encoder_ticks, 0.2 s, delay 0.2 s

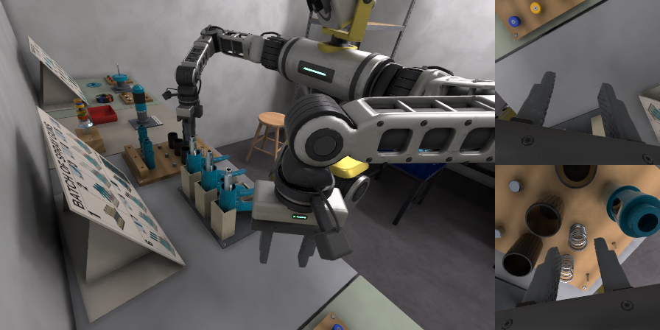R joints 97 80 -115 126 -99 75 -89, 324 -323 72, -1 1 -100, -70 -71 0, 37. L joints 111 54 -112 95 -78 84 -92, 468 290 184, 0 0 -100, 76 -65 0, 48. Torso joints 417. Base. Camera 672 426 497, -54 -63 -56, -80 60 8
3155,2959,745,3476,927,2902,1034,37,3309,2660,773,3126,1159,3006,997,48,417,0,0,2048

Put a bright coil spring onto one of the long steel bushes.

3143,2949,740,3475,909,2893,1055,37,3309,2660,773,3126,1159,3006,997,48,417,0,0,2048
